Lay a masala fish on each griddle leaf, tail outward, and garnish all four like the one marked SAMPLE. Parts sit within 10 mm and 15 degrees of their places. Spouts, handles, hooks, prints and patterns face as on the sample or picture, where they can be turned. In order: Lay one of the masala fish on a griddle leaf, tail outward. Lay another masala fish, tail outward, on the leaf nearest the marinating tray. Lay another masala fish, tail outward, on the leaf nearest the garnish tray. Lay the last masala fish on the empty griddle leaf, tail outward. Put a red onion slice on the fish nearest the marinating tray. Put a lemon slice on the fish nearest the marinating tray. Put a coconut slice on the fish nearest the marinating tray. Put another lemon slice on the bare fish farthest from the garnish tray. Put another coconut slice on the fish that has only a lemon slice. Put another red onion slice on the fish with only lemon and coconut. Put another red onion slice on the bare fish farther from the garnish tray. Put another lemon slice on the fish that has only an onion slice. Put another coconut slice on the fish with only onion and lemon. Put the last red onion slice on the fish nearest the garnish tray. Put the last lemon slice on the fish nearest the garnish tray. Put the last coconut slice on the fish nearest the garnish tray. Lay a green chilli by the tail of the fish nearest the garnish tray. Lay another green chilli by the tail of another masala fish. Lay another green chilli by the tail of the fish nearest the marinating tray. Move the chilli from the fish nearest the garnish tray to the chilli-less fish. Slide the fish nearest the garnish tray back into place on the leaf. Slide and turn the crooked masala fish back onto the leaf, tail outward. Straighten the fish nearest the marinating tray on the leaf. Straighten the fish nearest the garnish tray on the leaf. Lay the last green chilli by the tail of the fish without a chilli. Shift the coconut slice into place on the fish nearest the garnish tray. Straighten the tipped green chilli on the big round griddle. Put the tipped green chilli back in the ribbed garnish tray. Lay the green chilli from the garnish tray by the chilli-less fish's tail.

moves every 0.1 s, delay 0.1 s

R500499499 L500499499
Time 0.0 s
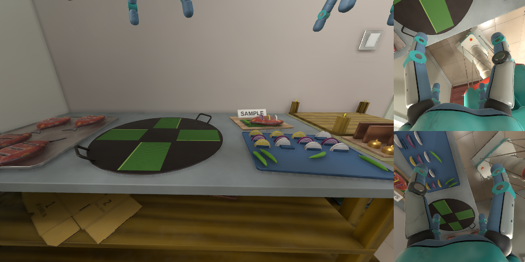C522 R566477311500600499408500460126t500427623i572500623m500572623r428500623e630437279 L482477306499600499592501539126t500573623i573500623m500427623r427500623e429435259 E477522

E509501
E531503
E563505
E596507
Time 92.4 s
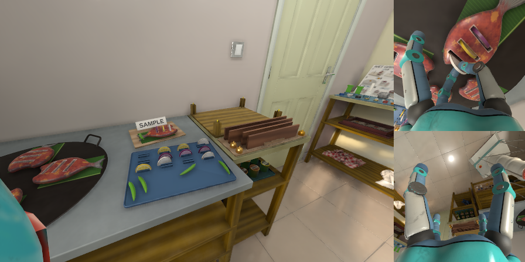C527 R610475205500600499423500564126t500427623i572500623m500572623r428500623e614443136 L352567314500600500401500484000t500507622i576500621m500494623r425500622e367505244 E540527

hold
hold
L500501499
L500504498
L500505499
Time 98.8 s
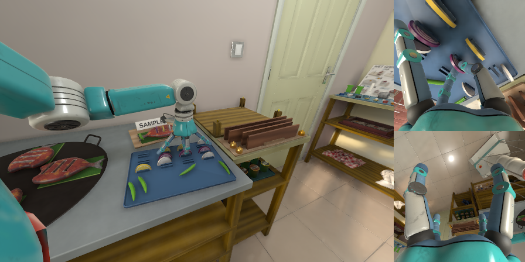C527 R610476205500600499423500564126t500427623i572500623m500572623r428500623e613443136 L492574357500600500471500596002t500507624i594500611m500492624r404500609e428520322 E540527

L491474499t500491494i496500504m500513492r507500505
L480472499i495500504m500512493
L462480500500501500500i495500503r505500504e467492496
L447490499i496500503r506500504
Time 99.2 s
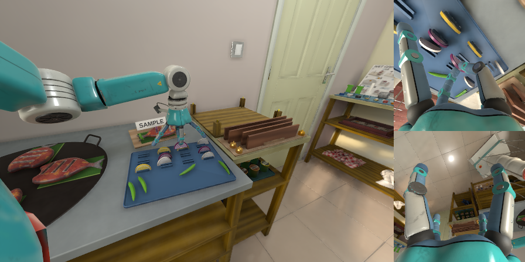C527 R610476205500600499423500564126t500427623i572500623m500572623r428500623e613443136 L486564357500600500471500596000t500505622i589500615m500495622r410500613e423517323 E540527

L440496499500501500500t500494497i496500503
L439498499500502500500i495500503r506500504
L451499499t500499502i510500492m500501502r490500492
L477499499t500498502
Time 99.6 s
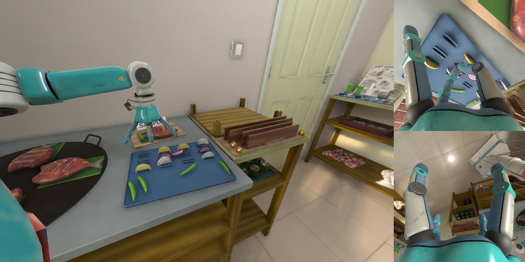C527 R610475205500600499423500564126t500427623i572500623m500572623r428500623e614443136 L460563356500600500473500596000t500505622i584500618m500496621r416500617e402511317 E540527

Lt500501500m500501500r489500492
Lt500494496i504500497m500509495r497500498
L503499501t500493496m500510494r501500501
L510500503t500498498m500503497r502500501
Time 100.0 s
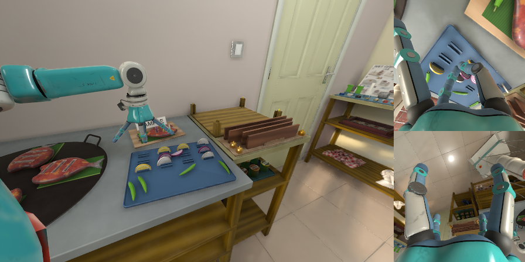C527 R610475205500600499423500564126t500427623i572500623m500572623r428500623e613443136 L457563356500600500474500596000t500505623i595500609m500496623r405500609e397509315 E540527

L520502506t500507500i501500499m500494500r499500499
L530504509500499501500t500511500m500489500r497500498
L532506510500498500500m500489501
L522507507500498500500
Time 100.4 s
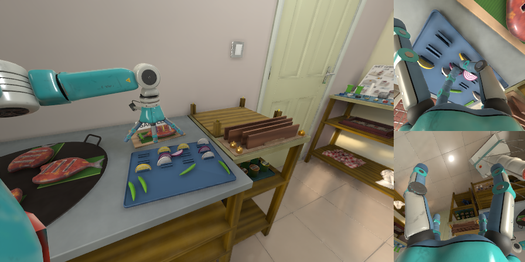C527 R610475205500600499423500564126t500427623i572500623m500572623r428500623e613443136 L467564360500600500473500596009t500512623i596500609m500490622r404500609e405512319 E540527

L511507503
L504503501501499500500
hold
hold
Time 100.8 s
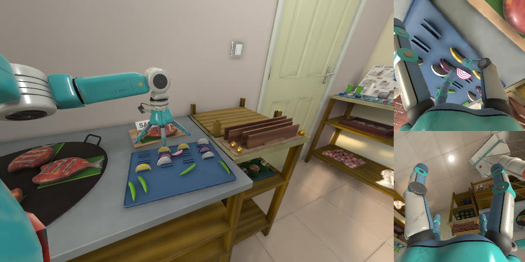C527 R610475205500600499423500564126t500427623i572500623m500572623r428500623e613443136 L472567361499600500471500596019t500516623i596500609m500484623r404500608e412514321 E540527

L497508499t500499500m500502500
L496516499t500495500m500505500
L497518499
L499514499t500495500m500506500
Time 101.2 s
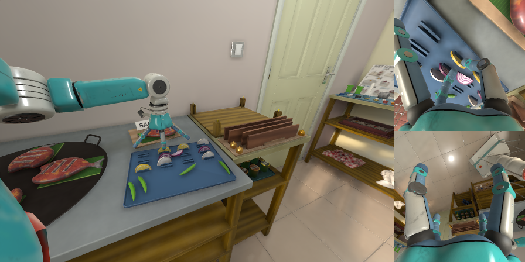C527 R610475205500600499423500564126t500427623i572500623m500572623r428500623e613443136 L471572361500600500471500596014t500513623i596500609m500486623r404500608e412516320 E540527

L499507499t500495500m500506500
Lt500495500m500506500
Lt500495500m500506499
L500497500
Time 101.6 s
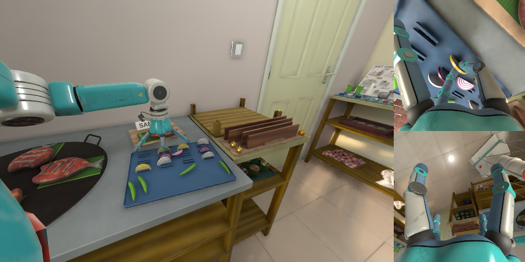C527 R610475205500600499423500564126t500427623i572500623m500572623r428500623e613443136 L471575361500600500471500596003t500508623i596500609m500492624r404500608e412517319 E540527

L500490500t500497498i499500500m500507496
L499482499t500494495i497500503m500511493r503500502
L491474498t500491494i495500504m500515491r505500504
L480471497500501500500i495500504m500513492r505500504
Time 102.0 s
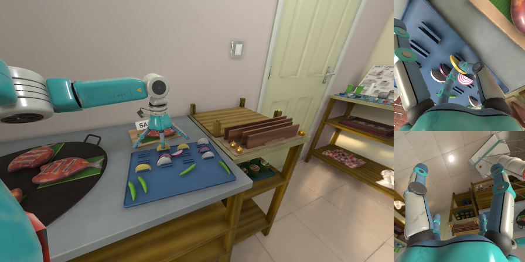C527 R610475205500600499423500564126t500427623i572500623m500572623r428500623e613443136 L469568361500600501471499596000t500507623i594500610m500494623r406500610e409514320 E540527

L463480495i495500504r505500504e468486490
L448491494499502500500i495500504r505500504e458485481
L439496493i494500504r505500504e454481476
L435498492500502500500r506500504
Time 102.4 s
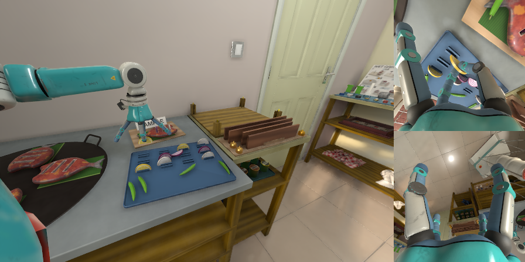C527 R610475205500600499423500564126t500427623i572500623m500572623r428500623e614443136 L448563358500600500473500596000t500507623i588500615m500494623r411500615e392507313 E540527

L435499492500502500500i494500504r506500504
L435499493500502500500i494500503r506500504
L434499492500502500500i494500503r506500503
L434499492500502500500e473483468
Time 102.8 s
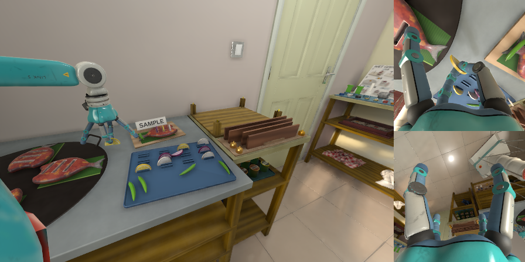C527 R610476205500600499423500564126t500427623i572500623m500572623r428500623e614443136 L419563355500600500476500597000t500507623i580500619m500494623r418500619e375495299 E540527

L434499492i495500502e478487469
L434500492500502501500i496500502r503500502e482490471
L435499492r504500502
L435499492500502500500
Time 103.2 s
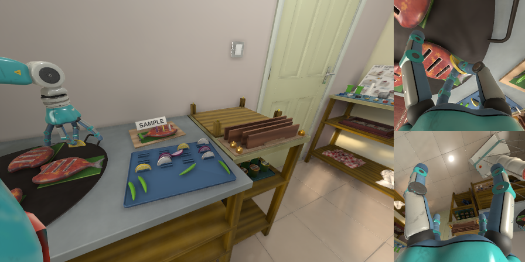C527 R610475205500600499423500564126t500427623i572500623m500572623r428500623e614443136 L390563352500600500478500598000t500507623i576500621m500494623r422500621e367490286 E540527

L437499492500502500500r501500500
L441500492r501500500
L450503494500501501500
L461505496500502501500
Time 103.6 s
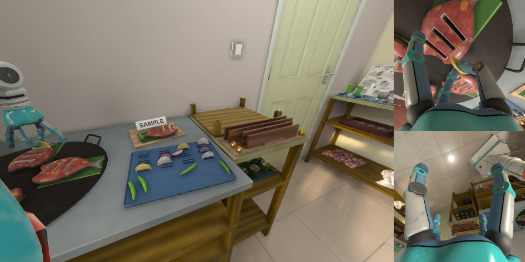C527 R610475205500600499423500564126t500427623i572500623m500572623r428500623e614443137 L367563349500600500480500598000t500507623i575500622m500494623r424500622e364489281 E540527

L476508497
L489509498
L496506499
hold
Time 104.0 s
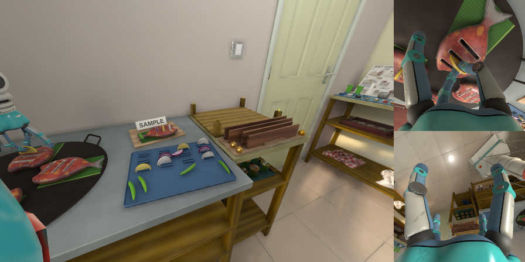C527 R610475205500600499423500564126t500427623i572500623m500572623r428500623e614443136 L358566348500600500481500598000t500507623i575500622m500494623r425500622e365490280 E540527

L500499500
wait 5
L500499501
hold
hold
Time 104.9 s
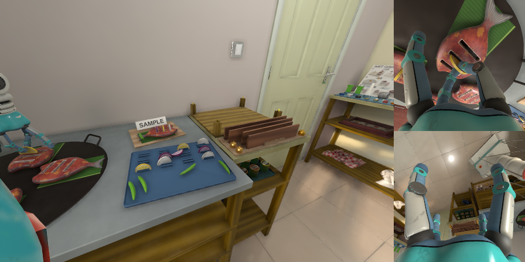C527 R610475205500600499423500564126t500427623i572500623m500572623r428500623e614443137 L357567349500600500481500598000t500507623i575500622m500494623r425500622e365490280 E540527

hold
L500500499
L500502498500501499500
L500504498
L500504500500500500500
L499504500
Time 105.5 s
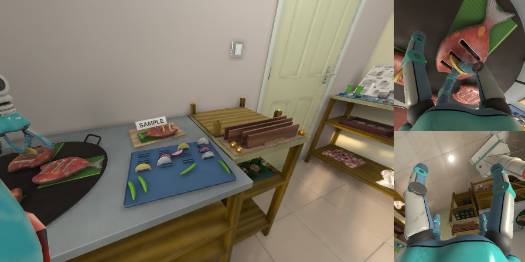C527 R610475205500600499423500564126t500427623i572500623m500572623r428500623e614443136 L358568348501600500482500598000t500507623i575500622m500494623r425500622e365491280 E540527

L499504500
L500505499
L500505499
L500504500
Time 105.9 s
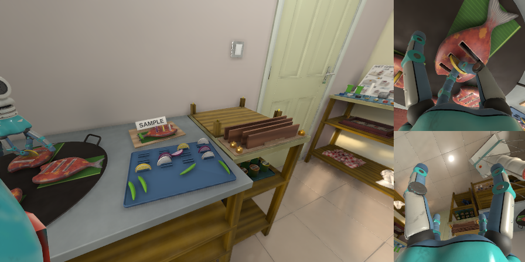C527 R610475205500600499423500564126t500427623i572500623m500572623r428500623e614443136 L357571348500600500482500598000t500507623i575500622m500494623r425500622e366493281 E540527

L500502500
hold
hold
hold
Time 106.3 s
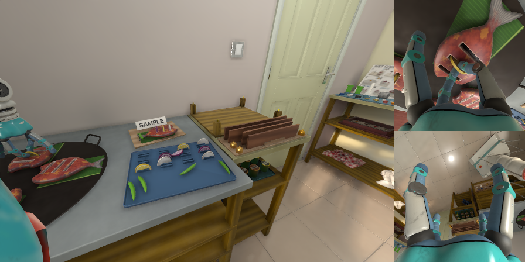C527 R610475205500600499423500564126t500427623i572500623m500572623r428500623e614443136 L357572348500600500482500598000t500507623i575500622m500494623r425500622e366493281 E540527

hold
hold
hold
Lt500493496m500509495
